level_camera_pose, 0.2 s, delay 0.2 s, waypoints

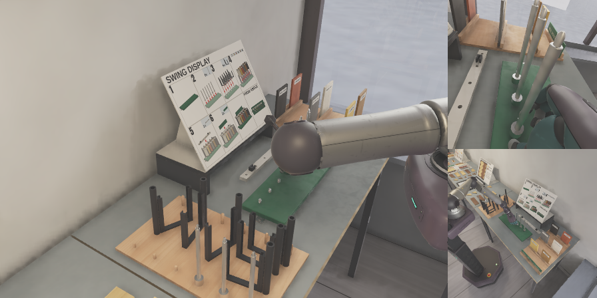R 216 741 1086, -23 92 31, 80 0 59, 21, tips 14 21 124, 15 72 125, 6 43 74, -10 41 66, -21 39 60. Base. Camera 773, 1 53 85, 100 -1 0
R554685522477592531580500559021t500500500i500500500m500500500r500500500l500500500 B500500500

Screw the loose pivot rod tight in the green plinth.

R554687522477592531581500559022i499499500r500500499
